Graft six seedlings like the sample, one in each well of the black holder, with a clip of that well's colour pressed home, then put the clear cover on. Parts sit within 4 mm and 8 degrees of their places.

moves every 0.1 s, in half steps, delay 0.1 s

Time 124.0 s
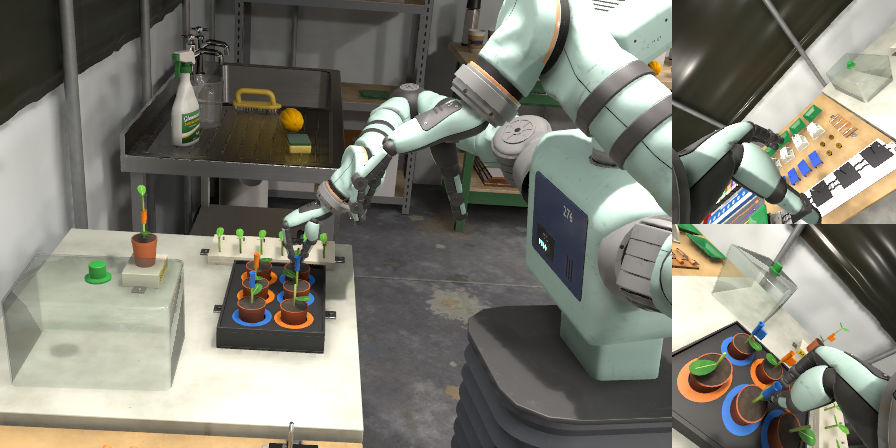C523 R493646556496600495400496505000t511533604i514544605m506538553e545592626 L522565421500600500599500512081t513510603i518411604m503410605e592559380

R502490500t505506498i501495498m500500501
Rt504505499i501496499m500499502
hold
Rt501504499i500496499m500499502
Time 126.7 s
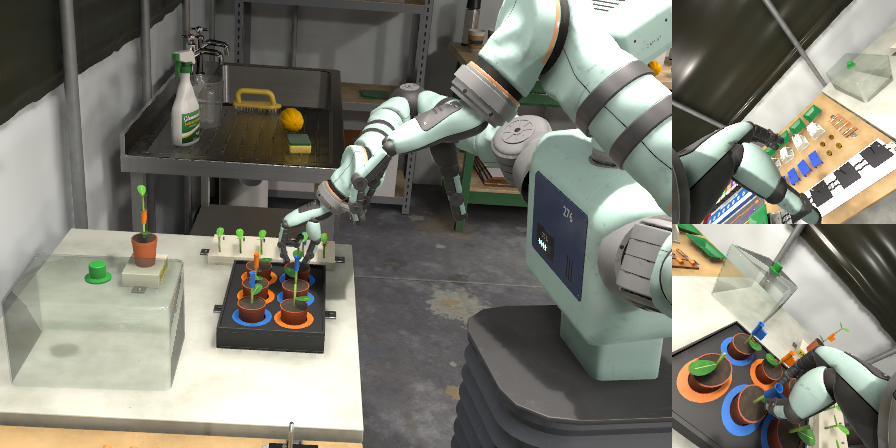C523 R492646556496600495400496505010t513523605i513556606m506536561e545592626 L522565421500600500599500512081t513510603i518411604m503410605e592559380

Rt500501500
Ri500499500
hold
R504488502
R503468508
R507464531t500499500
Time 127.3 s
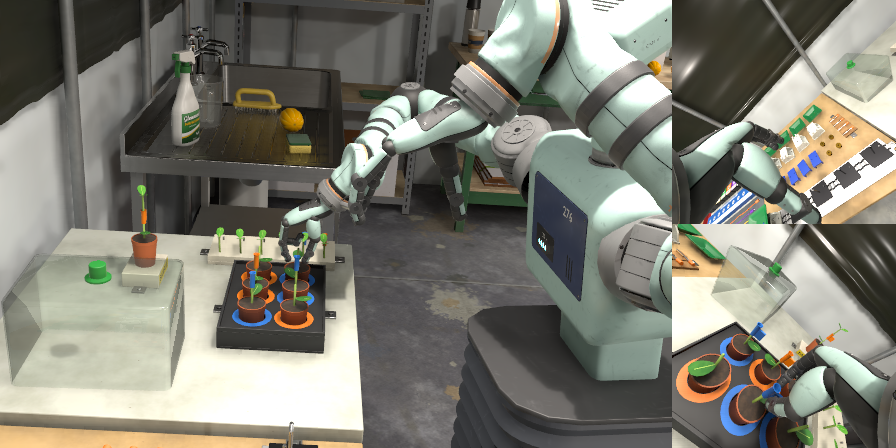C523 R493644556496600495400496505008t513525605i513554605m506537562e545591626 L522565421500600500599500512081t513510603i518411604m503410605e592559380

R515476566500498498500
R519492588502498498500
R520504597502498498500
R520512597502498498500
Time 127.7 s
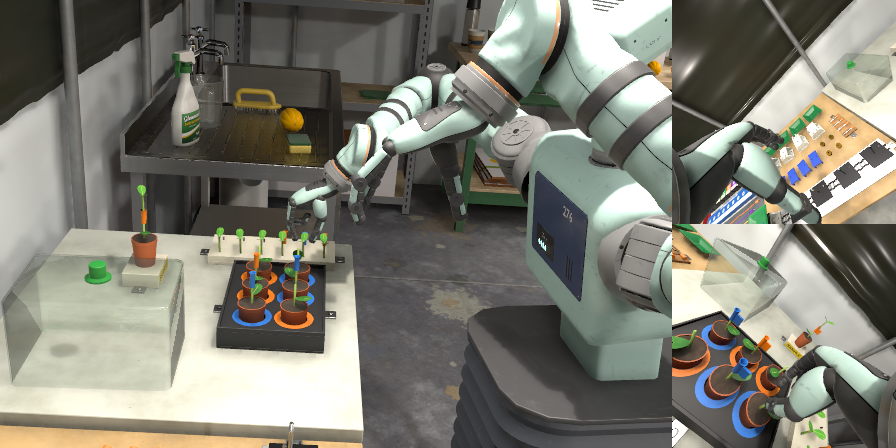C523 R495641571496600496400497504009t513524605i513554605m506537562e558582633 L522565421500600500599500512081t513510603i518411604m503410605e592559380

R520514597502498498500
R519516594504498498500
R519516594504498498500
R521514595502498496500
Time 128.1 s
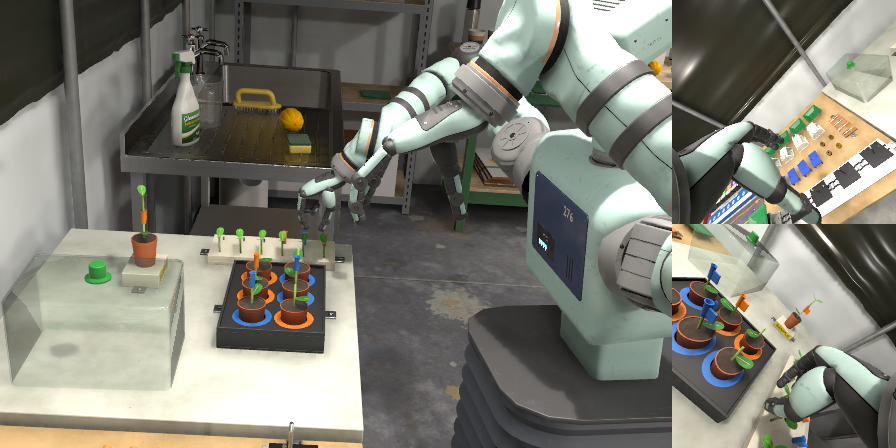C523 R500645593498600498400498502009t513524605i513554605m506537562e575571636 L522565421500600500599500512081t513510603i518411604m503410605e592559380

R521514595502498496500
R519516590502498498500
R518518580
R514520562
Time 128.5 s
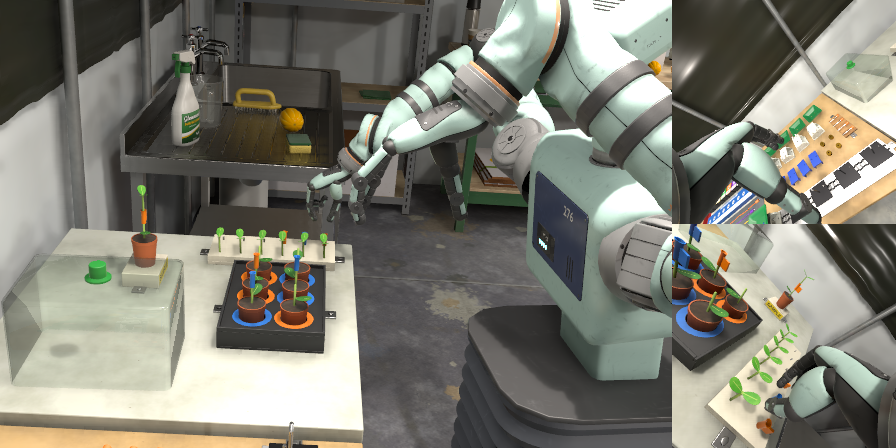C523 R504649613500600499400500500009t513524605i513554605m506537562e583563635 L522565421500600500599500512081t513510603i518411604m503410605e592559380

R508520537502500498500
R504514517
R504506504
hold
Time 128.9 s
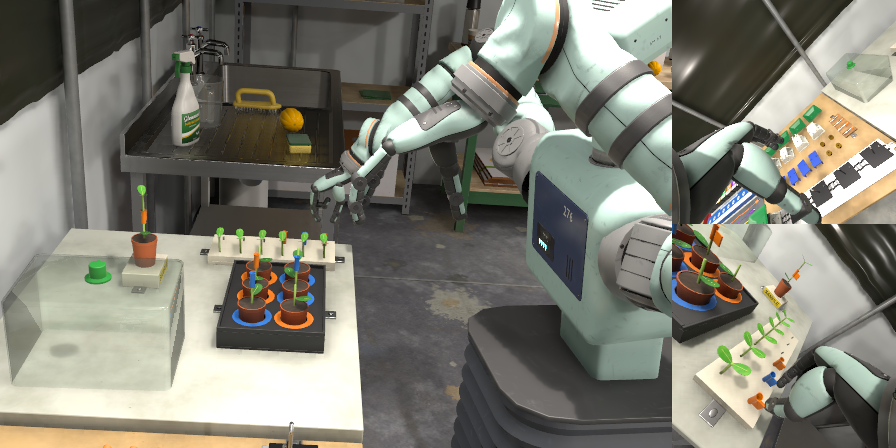C523 R505653621501600500400501500009t513524605i513554605m506537562e584562635 L522565421500600500599500512081t513510603i518411604m503410605e592559380

hold
hold
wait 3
R502514500
R504528500500498502500
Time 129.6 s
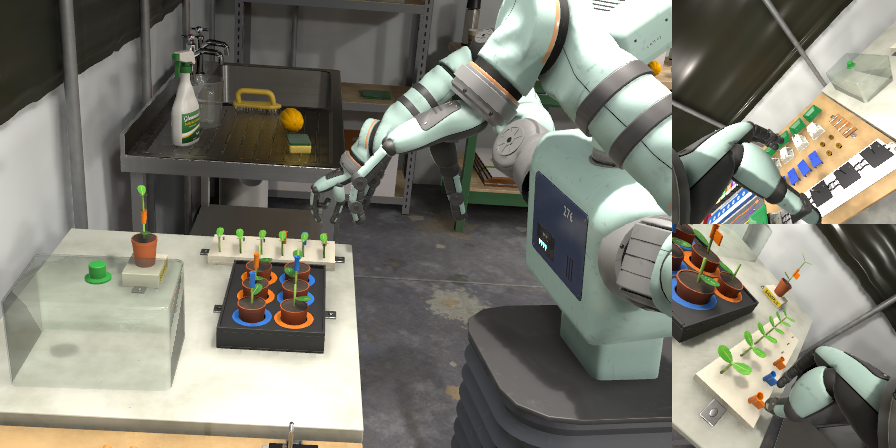C523 R505653621501600500400501500009t513524605i513554605m506537562e584562635 L522565421500600500599500512081t513510603i518411604m503410605e592559380

R502530500
R502528500
R502524498
R502520498
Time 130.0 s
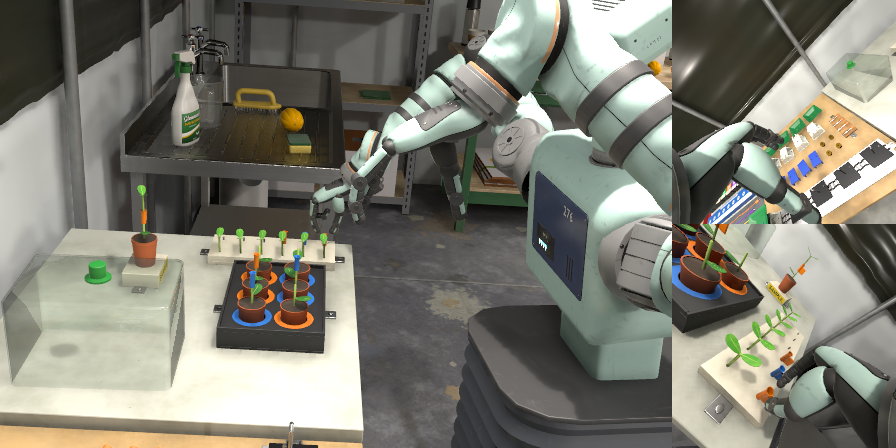C523 R505660621500600500400500499009t513524605i513554605m506537562e581566636 L522565421500600500599500512081t513510603i518411604m503410605e592559380

R504510498
hold
R502496500
hold
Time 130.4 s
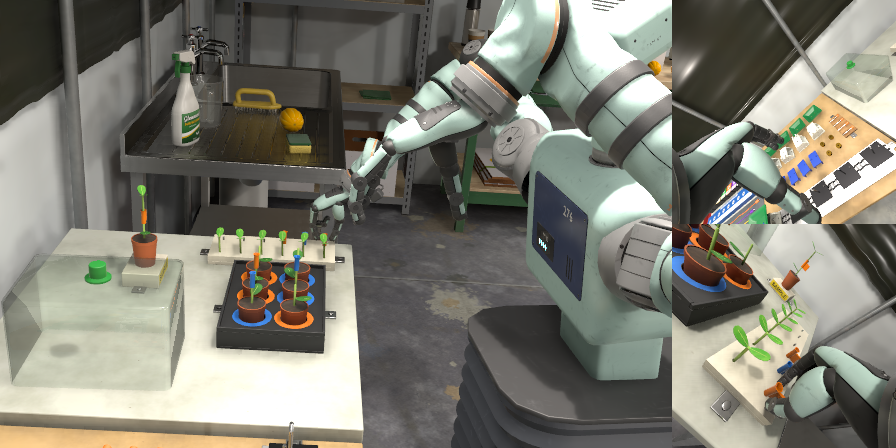C523 R506663621500600500400500499009t513524605i513554605m506537562e580568636 L522565421500600500599500512081t513510603i518411604m503410605e592559380

Rt500504500i500497500
Rt500506500i501494500
Rt500506500
Rt500506500i501494500
